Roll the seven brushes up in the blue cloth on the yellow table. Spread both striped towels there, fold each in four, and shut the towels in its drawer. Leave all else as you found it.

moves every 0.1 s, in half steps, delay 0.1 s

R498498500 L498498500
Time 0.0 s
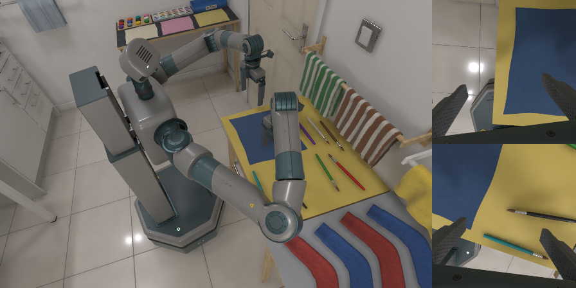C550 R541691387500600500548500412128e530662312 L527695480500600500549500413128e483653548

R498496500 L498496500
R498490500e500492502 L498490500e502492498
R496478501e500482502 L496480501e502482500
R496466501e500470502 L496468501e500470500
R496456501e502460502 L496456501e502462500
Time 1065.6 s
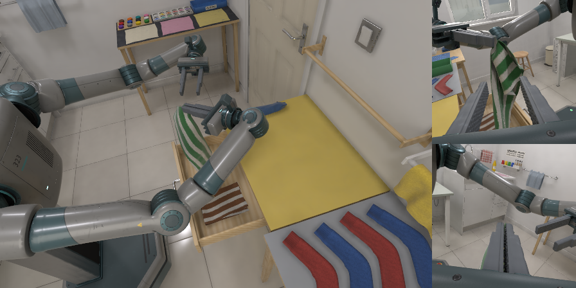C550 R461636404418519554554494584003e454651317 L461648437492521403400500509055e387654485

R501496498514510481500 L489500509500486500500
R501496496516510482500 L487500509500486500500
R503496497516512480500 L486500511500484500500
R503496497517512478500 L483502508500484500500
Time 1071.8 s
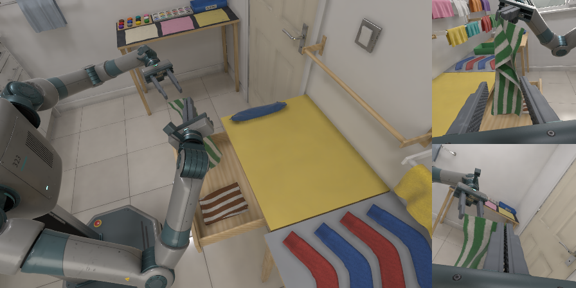C550 R467628404488506599592464513003e440684288 L444653444551521417415499448055e328664507

R499486496498514541500
R497486497498514541500
R499486498499514539500
R499484498499512539500
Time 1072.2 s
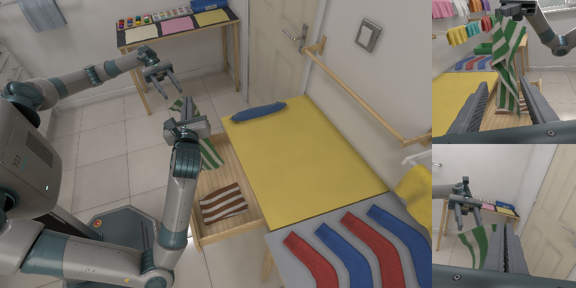C550 R467626404495506600599486506003e440684287 L444653444551521417415499448055e328664507

R499484496497512537500
R499486496497512537500
R499486496498512535500
R499486496499512533500
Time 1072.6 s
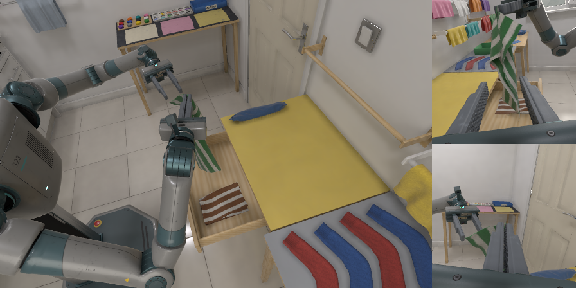C550 R467624403500507600600507499003e440683288 L444653444551521417415499448055e328664507

R499486498499510531500
R499488498500510529500
R499488498498510529500
R499490496498508527500
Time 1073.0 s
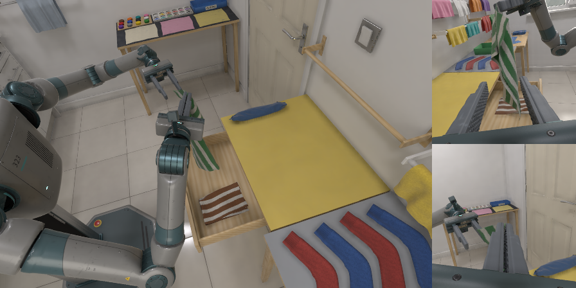C550 R467622403505508600597524493003e441683289 L444653444551521417415499448055e328664507

R499490496499508525500
R499492496500508521500
R497492497499506518500
hold
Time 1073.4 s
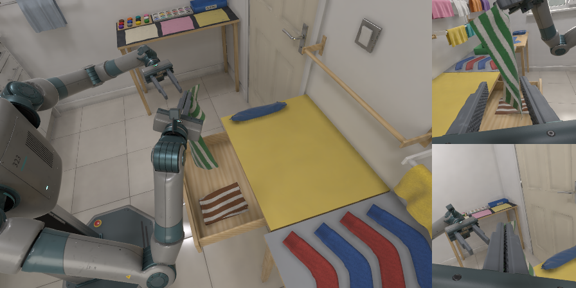C550 R467621403508510599592537489003e441682290 L444653444551521417415499448055e328664507

hold
hold
hold
hold
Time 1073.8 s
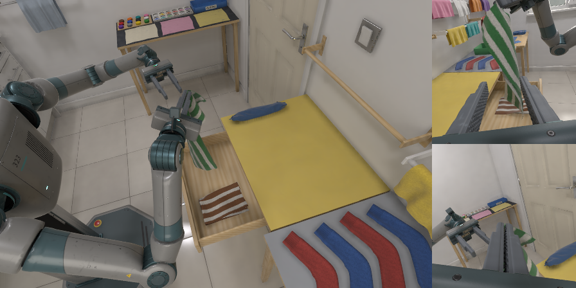C550 R467620403509511599590542487003e442681290 L444653444551521417415499448055e328664507

hold
hold
hold
hold
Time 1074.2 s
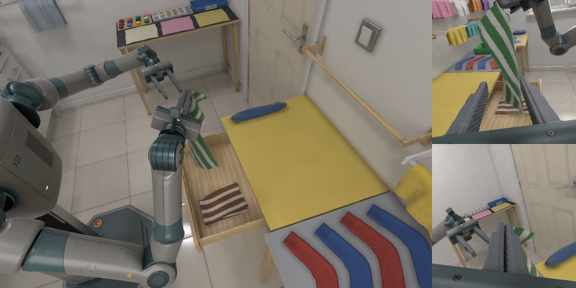C550 R467620403509511599590542487003e442681290 L444653444551521417415499448055e328664507

hold
hold
hold
hold
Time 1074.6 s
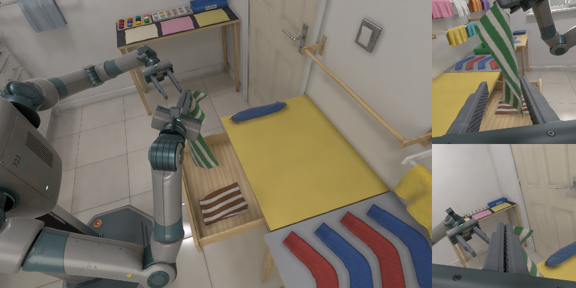C550 R467620403509511599590542487003e442681290 L444653444551521417415499448055e328664507

hold
hold
hold
hold
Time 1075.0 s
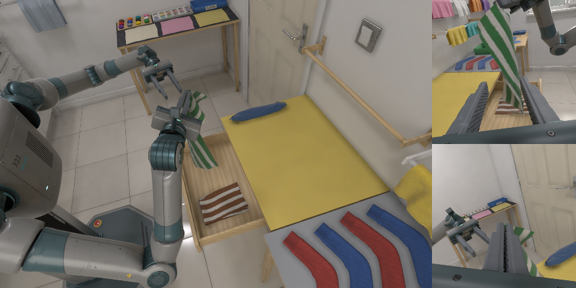C550 R467620403509511599590542487003e442681290 L444653444551521417415499448055e328664507

hold
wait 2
R499496498 L499498498498500501495
R499492498 L497502495491496508500
R499486498 L498508493484494518500
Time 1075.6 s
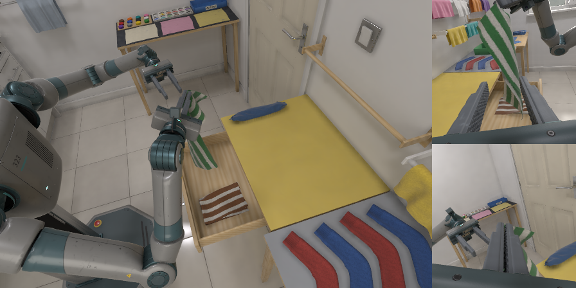C550 R467620403509511599590542487003e442681290 L444653444551521417415499448050e328664507

R499478498 L497512491477492527500
R499474498 L497514489474490530500
R499470496 L497514489472490531500
R499468496 L495514488471490533500
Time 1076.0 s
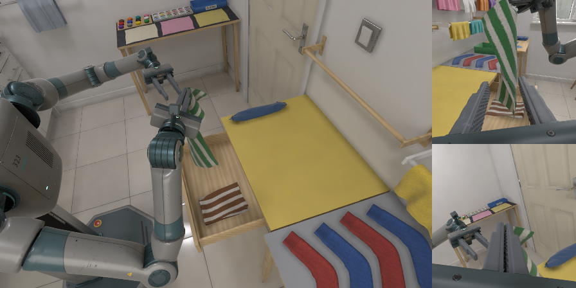C550 R467617403509511599590542487003e443680291 L444655443552518417419482445050e327664507

R499462496 L495514488471490533500
R499460498 L495514488471492535500e489498501
R497458497e516474517 L497516491471492535500
R497456497 L497516491469492535500
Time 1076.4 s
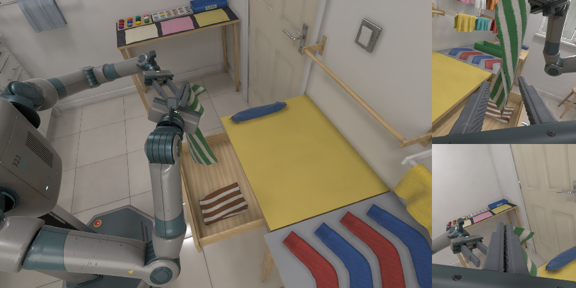C550 R467611403509511599590542487003e446675292 L443657442554514417428456446050e324664507

R497454497 L497518491469492535500
R499452498 L497516489469492535500
R499450498 L497514489468492537500
R499450496 L495516488468494537500
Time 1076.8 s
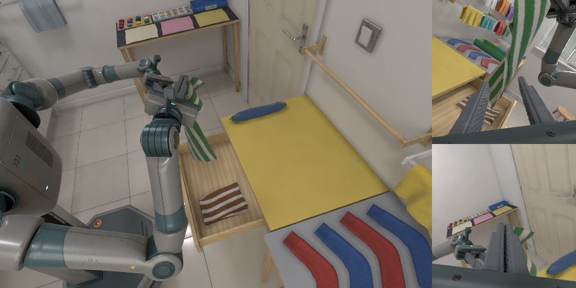C550 R467605403509511599590542487003e448671294 L443660441555510417439437452050e322665507

R499450496 L495516488466494536500
R499450498 L495516488466494536500
R497450497 L497516489466494538500
R497450497 L497516489466494538500
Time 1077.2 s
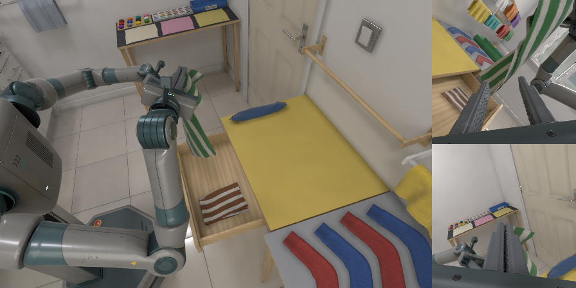C550 R467598403509511599590542487003e451665296 L443663439556506418455419463050e321666506

R497452497 L496518486466496538500e496528486
R499452498 L496518486464496537500e496542478
R499454498502502501500 L496516486464496537500e495550474
R499456496 L495518488464498537500e496550472
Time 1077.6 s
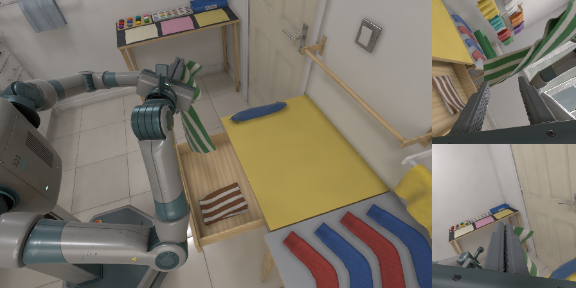C550 R467591403509511599590542487003e454659297 L442666438557502418474406479050e320669505

R497460495 L495516488464498537500e497540476
R499462496 L497518489464498537500e497538476
R499466498 L497518489464498537500e497538476
R499468498 L497518489464500537500e496544472
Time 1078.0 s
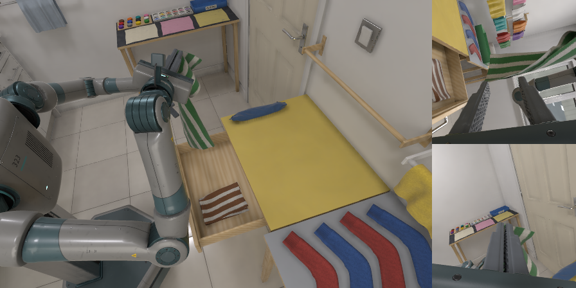C550 R467585403510510599590542487003e456654299 L442669436559497419493400499050e318676501

R499472498 L495518488464500537500e496544472
R499474496 L495518488464500537500e497536474
L497516489464500537500e496538472
L497516489463502535500e498536472
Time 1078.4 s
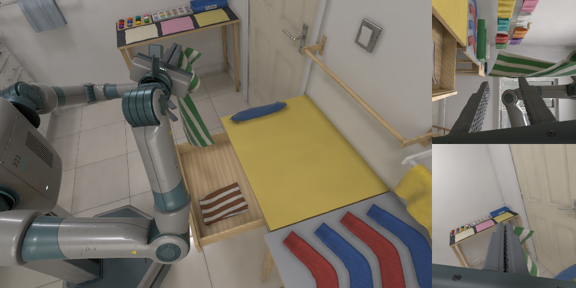C550 R467581403510510599590542487003e457650300 L442672435560493420514403518050e317682497

R497494497 L497516489463502535500e498538470
L497518489463502535500e496538470
L495518488464504535500e497532474
L495516488464504535500e498532472
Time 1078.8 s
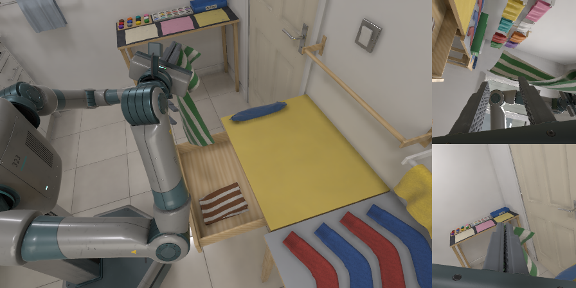C550 R467580403510510599590542487003e457649300 L441675433561488421532413537050e316687493

L495516488464504535500e498534470
L498516487463504535500e498538466
L496516486463506533500e498538464
L497516489465506533500e498532470
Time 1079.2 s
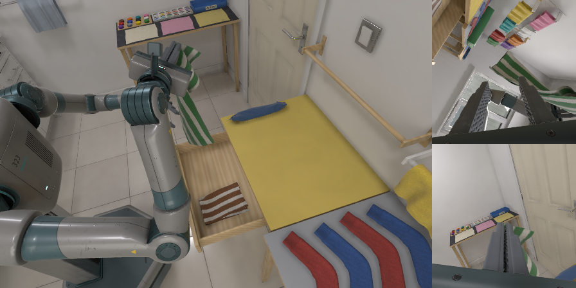C550 R467580403510510599590542487003e457649300 L441678432561484423548429552050e315692488

L497516489466506532500e498530470
L497516489466506532500e498530470
L497516489466508532500e498528470
L497516491466508532500e498528470
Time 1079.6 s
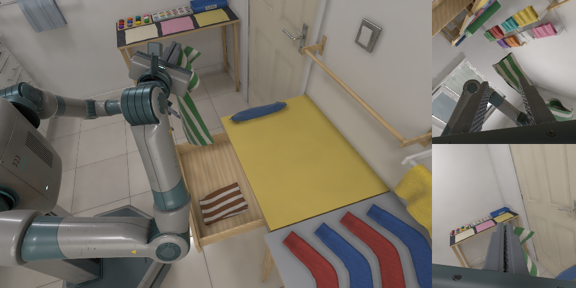C550 R467580403510510599590542487003e457649300 L441681430562480424560450562050e314697484

L497514491466508532500e499528468
L495514490466508530500e498524472
L497514489466508530500e499526468
L497514489469508528500e501526469
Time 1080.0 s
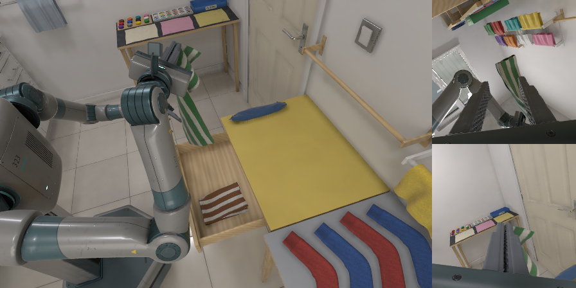C550 R467580403510510599590542487003e457649300 L440683429562476425570473566050e313701479

L497514489469508528500e500524471
L497514491471508527500e500522471
L496510493478506518500
hold
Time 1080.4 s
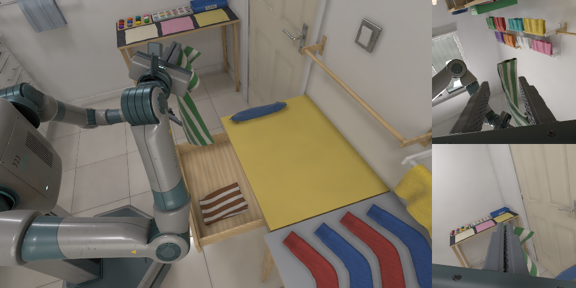C550 R467580403510510599590542487003e457649300 L440686428563473427575495566050e313705475

L499500496494502505500
hold
hold
hold
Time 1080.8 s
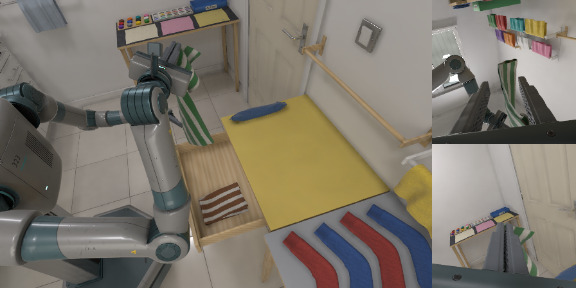C550 R467580403510510599590542487003e457649300 L440686428563472427576500565050e313706473

L498498499
hold
hold
L498498501
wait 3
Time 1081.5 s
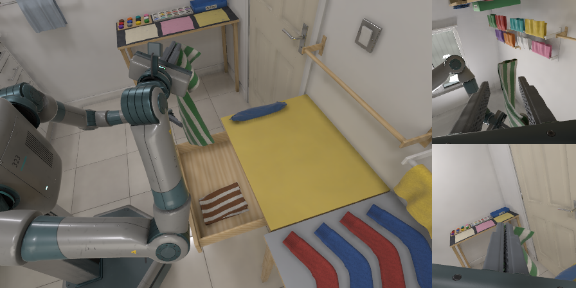C550 R467580403510510599590542487003e457649300 L440686428563472427576500565050e313706473

hold
R499490498 L499490496
R499480498 L500482494
R499468498 L503472490
R497458497 L503466488
R497452497 L504462487495502496500
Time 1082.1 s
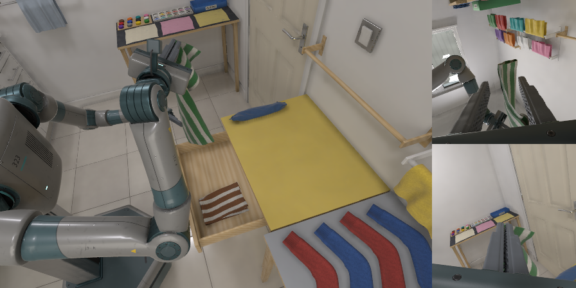C550 R467578403510510599590542487003e458647300 L440685428563472427576500565050e313705474

R497446497 L506460485492504493500
R499442498 L510456482486506490500e536526465
R499438498 L512454481484508489503e544536450
R497434497500500500500 L513452477481508488500
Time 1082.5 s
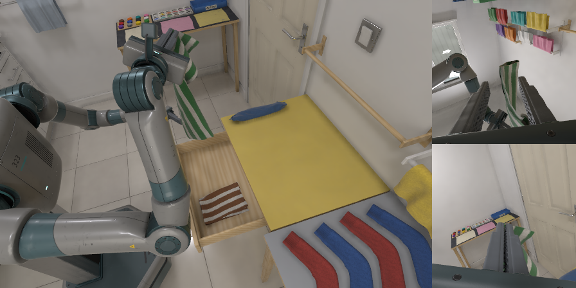C550 R467570403510510599590542487003e459640302 L441679426561468427577501564050e316706473

R497430497 L516450475481508488495
R497428497 L516450474479508486500
R497430497 L519448472479510486500e560528445
R499432498 L519448470479510486500e564528438
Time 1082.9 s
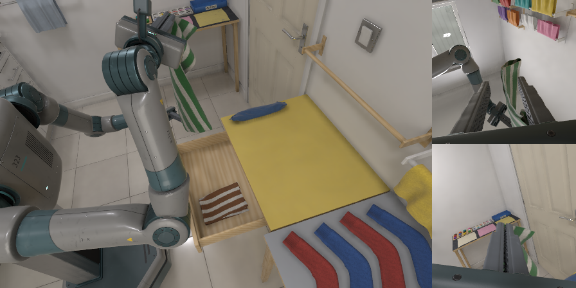C550 R467560403509511599590542487003e460631304 L444672422555457428580502560048e323712465

R499432498 L522448469479510486500e567530428
R499434498 L520446466479510486500e569528420
R497438497 L520448466479510486500e569524422
R497444497 L520448468479510486503
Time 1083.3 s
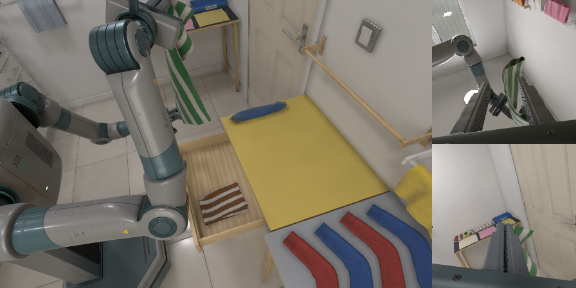C550 R467550403509511599590542487003e461621305 L447664418547445431583502556048e332716455

R496448499 L522452469479508486500
R496456499 L521454471479508487496e564510431
R496462499 L519456470481508488500e563508423
R497474497 L519460472483508489500e559506428
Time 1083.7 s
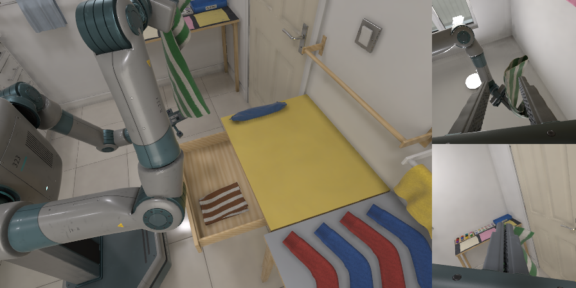C550 R467542403509511599590542487003e460613307 L451656413539434436586501551047e342719444

L517462472484508489500
L514466475486508490500
L513468479486506492500
L510470480488506492503e538496457
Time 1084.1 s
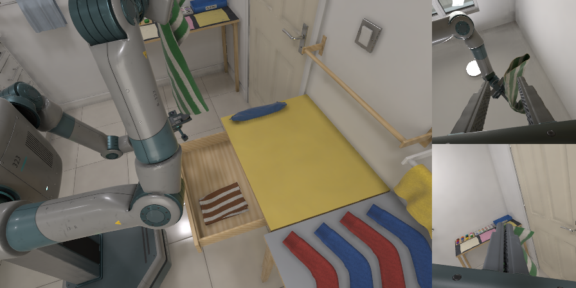C550 R467539403510511599590542487003e460611307 L454651409532426441588500547048e351719434

L507476483490504493500e534496456
L505482489493502496496
hold
hold
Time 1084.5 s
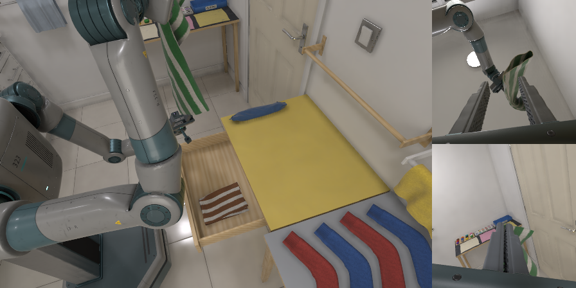C550 R467539403510510599590542487003e460611307 L456647406528422444589500545047e356719428

hold
hold
hold
hold
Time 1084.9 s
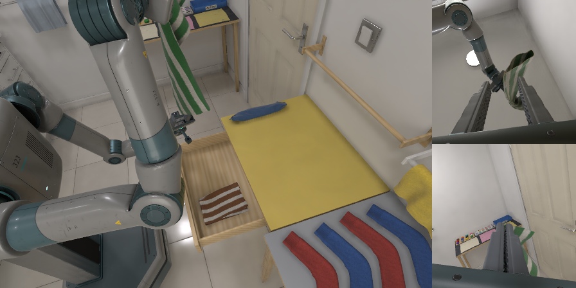C550 R467539403510510599590542487003e460611307 L456647406528421445589500545047e356719427

hold
hold
R498496501
hold
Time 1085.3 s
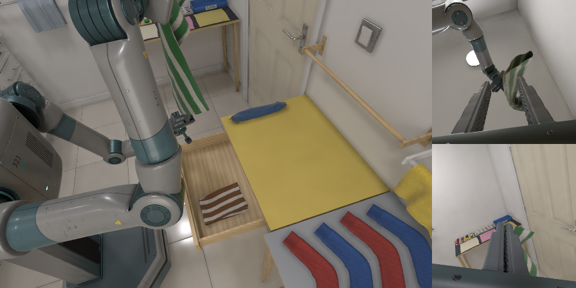C550 R467539403510510599590542487003e460611307 L456647406528421445589500545047e356719427

hold
R496498501
hold
hold
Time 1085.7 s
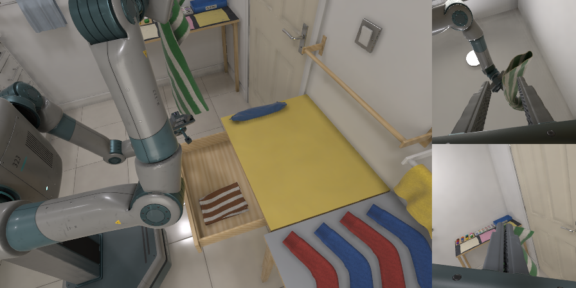C550 R467539403510511599590542487003e460611307 L456647406528421445589500545047e356719427

hold
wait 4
L499492496
L503486490
L506478487
